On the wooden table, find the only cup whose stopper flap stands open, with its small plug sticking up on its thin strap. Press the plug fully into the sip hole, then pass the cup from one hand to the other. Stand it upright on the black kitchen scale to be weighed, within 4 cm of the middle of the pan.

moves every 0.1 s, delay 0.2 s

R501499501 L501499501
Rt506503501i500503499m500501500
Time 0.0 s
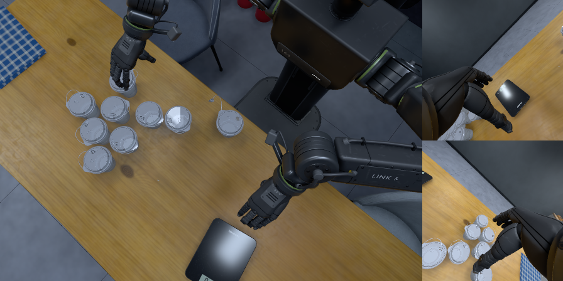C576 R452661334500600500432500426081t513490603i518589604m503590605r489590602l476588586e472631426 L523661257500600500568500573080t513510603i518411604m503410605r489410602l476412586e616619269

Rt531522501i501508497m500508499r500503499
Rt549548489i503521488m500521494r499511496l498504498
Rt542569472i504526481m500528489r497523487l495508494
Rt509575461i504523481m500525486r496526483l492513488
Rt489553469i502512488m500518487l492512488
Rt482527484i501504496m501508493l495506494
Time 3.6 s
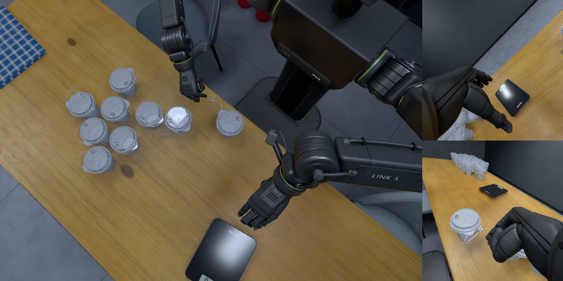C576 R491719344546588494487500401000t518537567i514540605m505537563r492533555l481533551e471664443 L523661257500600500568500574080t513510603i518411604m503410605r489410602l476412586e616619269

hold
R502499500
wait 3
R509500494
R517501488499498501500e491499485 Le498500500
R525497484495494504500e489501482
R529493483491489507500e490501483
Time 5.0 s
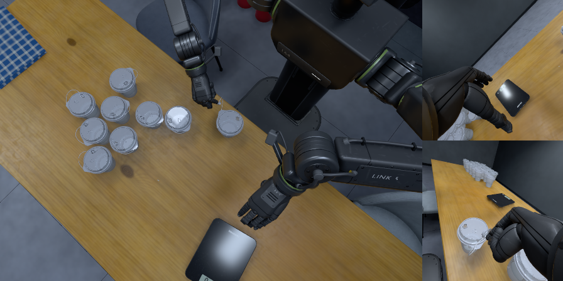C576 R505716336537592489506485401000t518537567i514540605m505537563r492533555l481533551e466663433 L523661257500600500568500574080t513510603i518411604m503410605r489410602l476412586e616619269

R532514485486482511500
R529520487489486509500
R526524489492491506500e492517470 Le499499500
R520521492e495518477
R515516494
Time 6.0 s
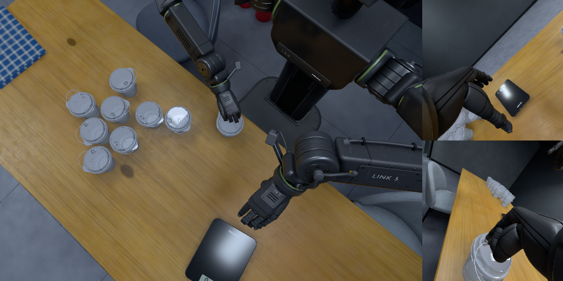C576 R519727328527594479532471410000t518537567i514540605m505537563r492533555l481533551e461670417 L523661257500600500568500574080t513510603i518411604m503410605r489410602l476412586e616619269

hold
hold
hold
R499492501500503497500
R498480502500506494500
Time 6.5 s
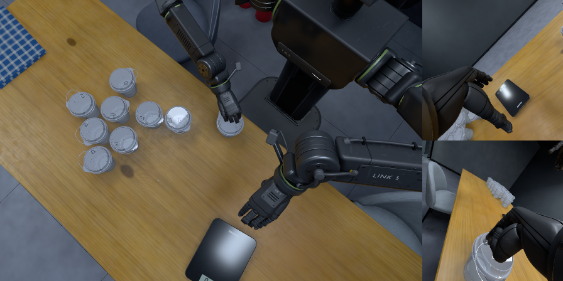C576 R520727328527594479532471410000t518537567i514540605m505537563r492533555l481533551e461671417 L523661257500600500568500574080t513510603i518411604m503410605r489410602l476412586e615619269

R494470505499510488500
R491467509499514485500
R486477514498516482500
R483488518498517480500
R480497520497517479500
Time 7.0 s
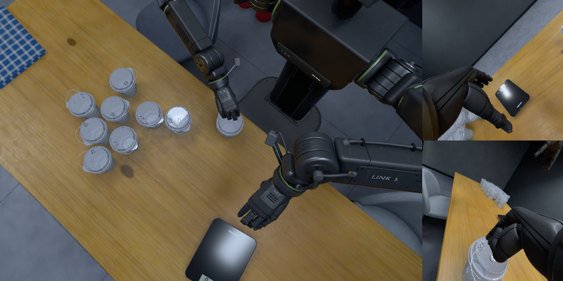C576 R517719330537589474515467407000t518537567i514540605m505537563r492533555l481533551e463669426 L523661257500600500568500574080t513510603i518411604m503410605r489410602l476412586e616619269

R479502520498518479500
R480504520498518479500
R481505519498518480500
R482507518497517480500
R484509517498517480500
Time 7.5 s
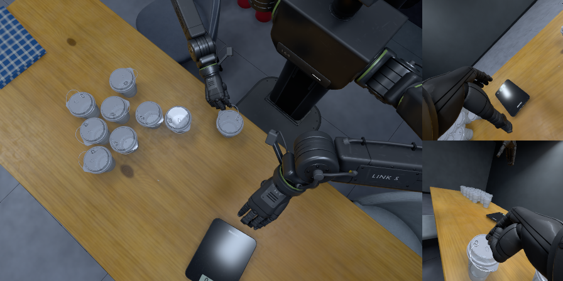C576 R511718336551577462487464408000t518537567i514540605m505537563r492533555l481533551e471670443 L523661257500600500568500573080t513510603i518411604m503410605r489410602l476412586e616619269

R486512515498517480500
R488515513498518480500
R490517511498518480500
R491520509498518480500
R493523508498518480500
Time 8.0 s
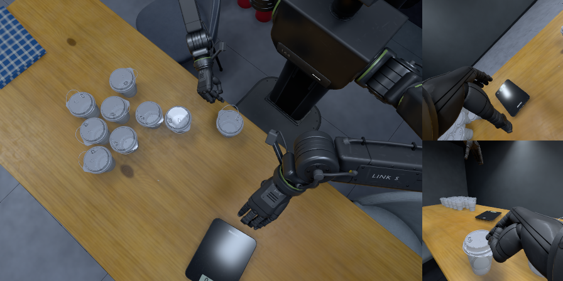C576 R505722341560560447457469415000t518537567i514540605m505537563r492533555l481533551e476671449 L523661257500600500568500574080t513510603i518411604m503410605r489410602l476412586e615619269

R496525506498518480500
R498527504498518480500e493516486
R500529502498518480500
R502530500498517480500
R503530499498517481500
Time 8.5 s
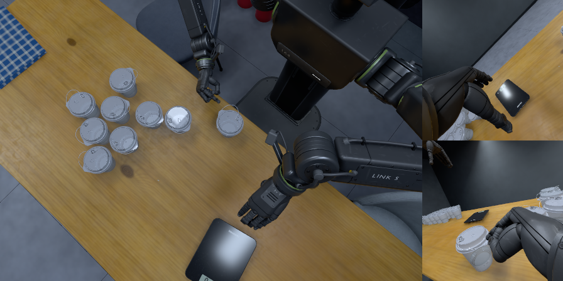C576 R502730343559542431431482430000t518537567i514540605m505537563r492533555l481533551e474675446 L523661257500600500568500574080t513510603i518411604m503410605r489410602l476412586e615619269

R504526499498514484500
R504521499499511488500
hold
R502506500500504496500
hold
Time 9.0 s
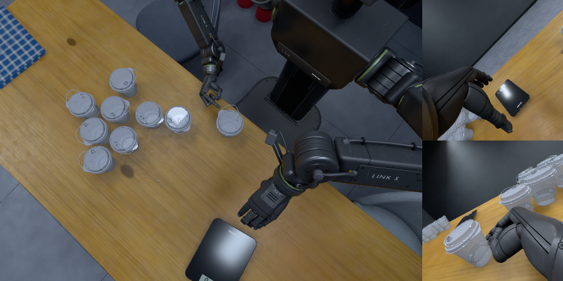C576 R503740342553527419417498445000t518537567i514540605m505537563r492533555l481533551e471684439 L523661257500600500568500574080t513510603i518411604m503410605r489410602l476412586e616619269

hold
hold
hold
Rt500500502i500503501
Rt499498515i499515503m500500509r500499504l500499500
Rt497484532i500529504m499511528r499502522l500498512
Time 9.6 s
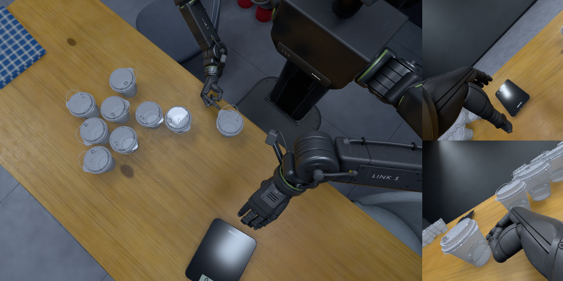C576 R503741342551526418415500447000t518537568i514541605m505537563r492533555l481533551e471684438 L523661257500600500568500574080t513510603i518411604m503410605r489410602l476412586e616619269

Rt496464534i501537501m498537540r498524543l499508532
Rt496456520i503535497m499549531r497548541l495536539
Rt498468506i502521497m500536514r499549523l495555522
Rt499484499i503513497m500519501r500535504l496546503
Rt500494499m500509500r500516499l499524494
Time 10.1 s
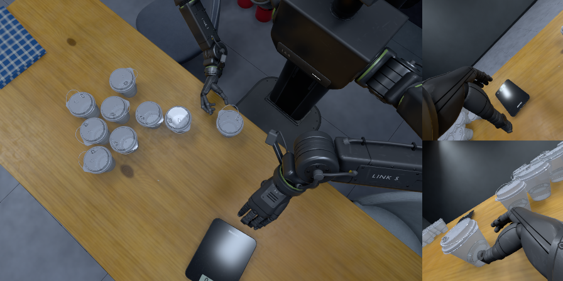C576 R503741342552526418415500447073t513496605i516582606m504580606r489573604l478563592e471684438 L523661257500600500568500574080t513510603i518411604m503410605r489410602l476412586e616619269

Rt500497499m500506500r500508499
Rl500503499
R501500500
R505501493
R511502483
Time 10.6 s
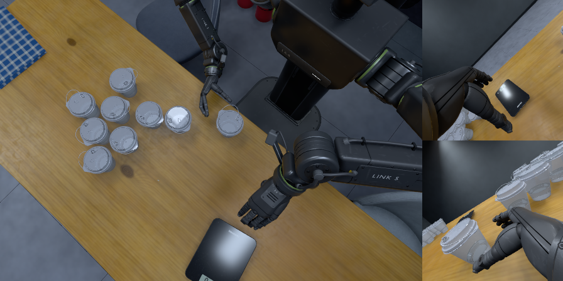C576 R503741342552526418415500447081t513489603i518589604m504589606r490590602l476587586e471684438 L523661257500600500568500574080t513510603i518411604m503410605r489410602l476412586e616619269

R518502472
R523503464e491525462
R523502464
R521501468
R515500478
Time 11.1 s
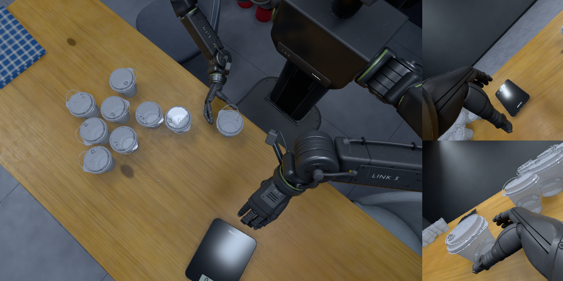C576 R509742332552526418415500447081t513489603i518589604m504589606r490590602l477586587e469691428 L523661257500600500568500574080t513510603i518411604m503410605r489410602l476412586e615619269

R509499487 L501499501
hold
Rt500504501i500499500m500499499r500499500l500498501
Rt500511501i500494501m500494499r500493500l500494503
Rt500515501i500488501m500489500r500488500l500490504
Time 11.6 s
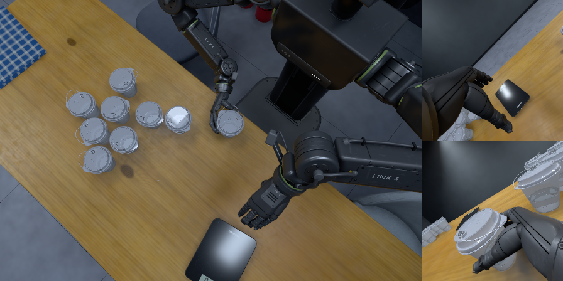C576 R513742327552526418415500447081t513491604i518588605m504588605r490589602l477584588e468695422 L523661257500600500568500574080t513510603i518411604m503410605r489410602l476412586e615619269

R501500501t500506500i500487500m500487500r500489500l500495502
Rt500503501i500498501m500501500r500496500l500501500
Rt500508502i500497502m500502500
Rt500515502i499496502r500499500
Ri499493501m500499500r500499500
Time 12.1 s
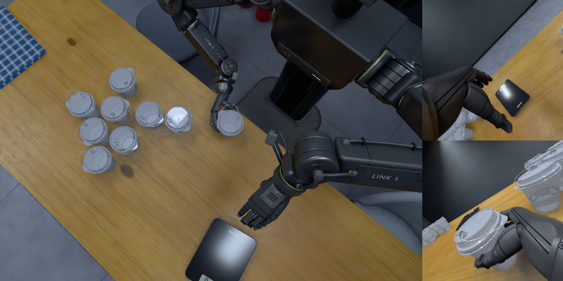C576 R513742327552526418415500447074t513496604i518584605m504583605r490579602l477578591e468695422 L523661257500600500568500574080t513510603i518411604m503410605r489410602l476412586e615619269

Rt500512501i499491501m500498500
Rr500498500
hold
hold
R500488497500499500500 L502506497502499504500
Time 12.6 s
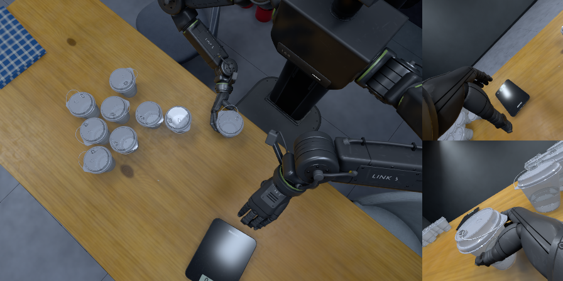C576 R513742327552526418415500447072t513499605i517583605m504582605r490579602l477579590e468695422 L523661257500600500568500574080t513510603i518411604m503410605r489410602l476412586e615619269

R499476493 L503513492503498508500
R497461484500498500500 L505523485506497513500
R495453474500497500500 L506530481507496517500
R493452461500496500500e486476476 L506536477509495519500
R490457451499496500500e484474460 L506539476510495521500
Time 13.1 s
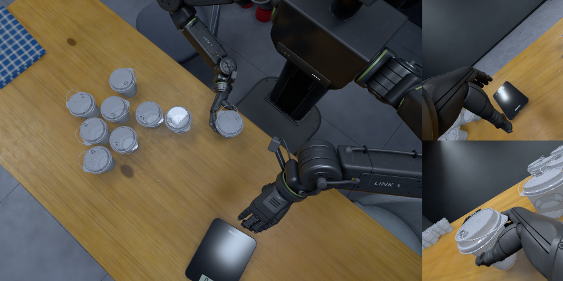C576 R512733323553526419416501445072t513499605i517583605m503582605r489579602l477579590e466691422 L524667253489599504566504575080t513510603i518411604m503410605r489410602l476412586e620624266

R489467442499496500500e484472444 L505540476510495522500
R487477437499497500500e487471435 L504541476510495522500
R486486433500497501500e492474433 L503541477510494523500
R486491432500497501500e498480435 L502541477511494522500
R485494432500497501500e503480436 L501541478511494523500
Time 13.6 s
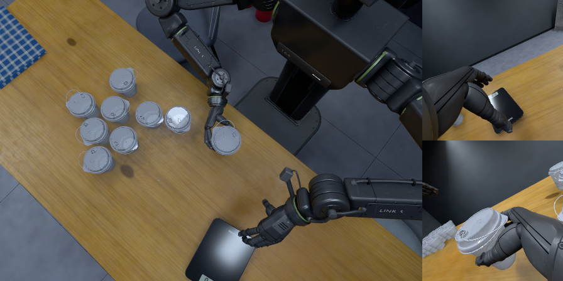C576 R507721301557525422419500441072t513499605i517583605m503582605r489579602l477579590e461681402 L524682244461591515558511581080t513510603i518411604m503410605r489410602l476412586e630639260

R485495431500497500500e507485440 L500541478510495522500
R485496431i501493502r500497500 L499541479510495523500
R485496431500498500500 L498541479510495522500
R485496431500498500500 L496542480510494522500
R485496432500498500500 L495542480510494522500
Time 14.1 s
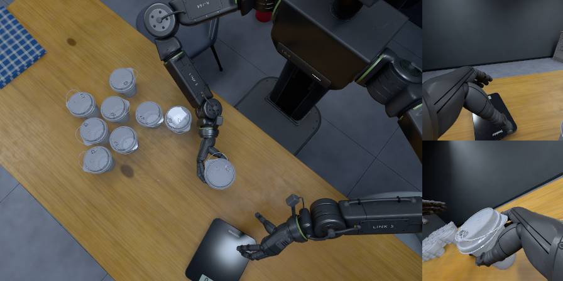C576 R502720274561526425422500437072t513499605i518584605m503582605r489579602l477579590e463676380 L522698235435572523548515586080t513510603i518411604m503410605r489410602l476412586e635655257

R485497432500498500500 L494543481510494522500
R485497432500498500500 L493542481510495522500
R485497434500498501500 L492542481510494522500
R486497438500498501500 L493540482509494521500
R488498449 L495534484508494518500
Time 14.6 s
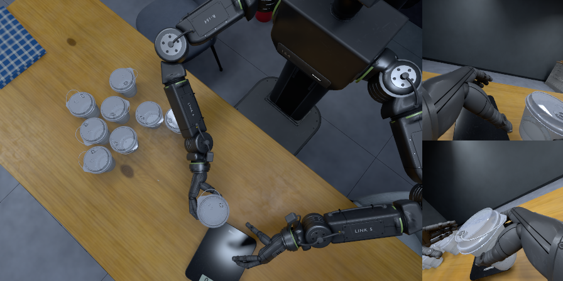C576 R497718247564525428425500434072t512499605i518584606m503582605r489579602l477579590e472681362 L518713228416547527538516591080t513510603i518411604m503410605r489410602l476412586e634681258

R489501462501500500500 L497527487506495514500
R491504479 L499517492504496509500
hold
hold
hold
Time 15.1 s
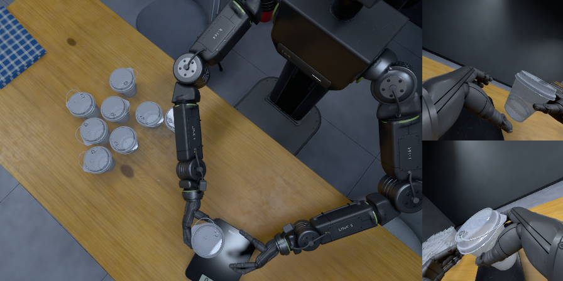C576 R493717231565526429426500432072t512499605i518584606m503582605r489579602l477579590e485692352 L517722223408529526531514594080t513510603i518411604m503410605r489410602l476412586e631702265

R500501502
hold
hold
hold
R501498504 L500498503
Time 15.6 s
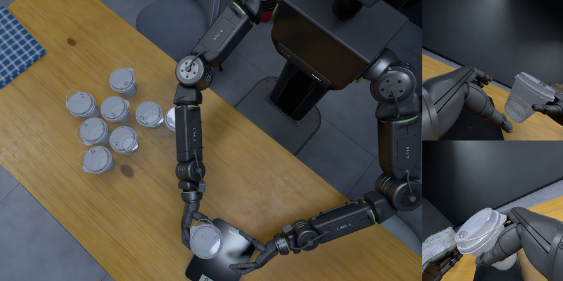C576 R493718231565526429426500433072t512499605i518584606m503582605r489579602l477579590e485693352 L516723223408529525530514594080t513510603i518411604m503410605r489410602l476412586e631703266

hold
R500497504 L500498503
Rt502511501m499499501
R500498503
hold
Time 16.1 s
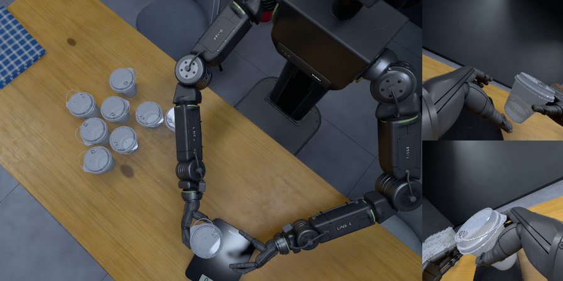C576 R493718232565526429426500433072t513498605i518584606m503582605r489579602l477579590e485692352 L516722223408529525530514594080t513510603i518411604m503410605r489410602l476412586e631703266

hold
L492500504
L482501507
L470502511
L462502513
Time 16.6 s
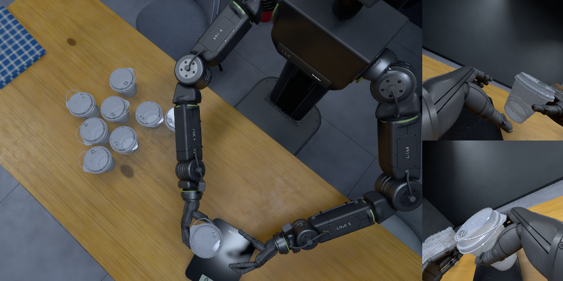C576 R493718232565526429426500433072t513498605i518584606m503582606r489579602l477579590e484693352 L515723224408529525530514594080t513510603i518411604m503410605r489410602l476412586e629704266

L460502513
L461501513
Rt500511501m501499500r500497501 L468501512
L474499510
L484499507
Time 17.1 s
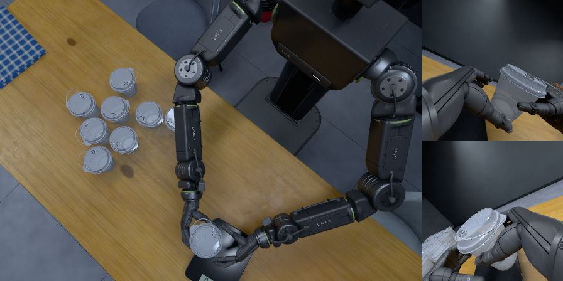C576 R493718232565526429426500433072t513498605i518584606m503582606r489579602l477579590e484692352 L500724228408529525530514594080t513510603i518411604m503410605r489410602l476412586e617707266

hold
Rt500511501i499493501r500499500 L497499503
L499499502t500498501i500502501m500503500r500503500l500502501
Lt500492501i500508501m500508500r500508500l500506503
Lt500489501i500512501m500512500r500512500l500508504
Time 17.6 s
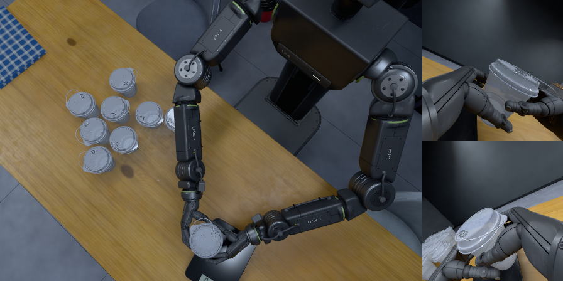C576 R493718232565526429426500433072t513499605i517583605m503582606r489579603l477579590e484692352 L496724229408529525530514594080t513510603i518411604m503411605r489411602l476413586e613708266

Lt500488500i500512500m500512500r500512500
Lt500497501i500499500m500499500r500504500
Lt500495501i500501501m500496500
Lt500490502i500504502m500497500
Lt500490501i500505501
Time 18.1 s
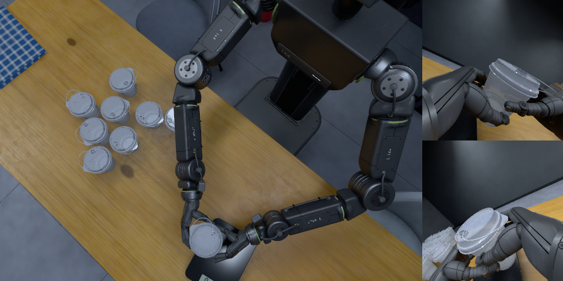C576 R493718232565526429426500433072t512499605i517583605m503582606r489579603l477579590e484692352 L496724229408529525530514594069t513500605i518419605m503419605r490423602l476421590e613708266

Lt501490500i500507500m500503500r500501500l500502501
hold
Li500507501
Lt501489500i500508501m500502500r500503500l501502501
Li500509501m500502500
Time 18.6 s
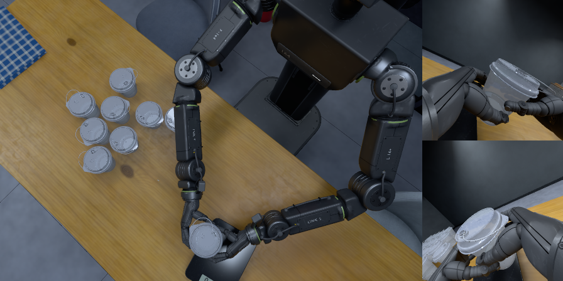C576 R493718232565526428426500433071t512499605i517584605m503582606r489579603l477579590e484693352 L496724229408529525530514594065t512498605i518419605m503422605r490423602l476423591e613708266

hold
hold
Rt501505501i500496501m500499500r500499500
R500498503t500499500i500500501m499500500r500501500l500501500
R500498504i500501500m500501500
